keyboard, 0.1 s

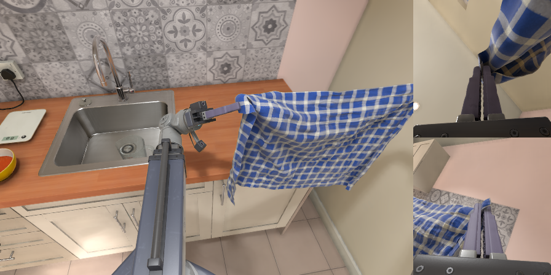R 610 330 497, -66 -56 50, 73 -32 60, 3. L 74 330 427, 76 -56 -32, 60 43 67, 3. Camera 1611, 0 72 70, 100 0 0

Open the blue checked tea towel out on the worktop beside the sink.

R> x3
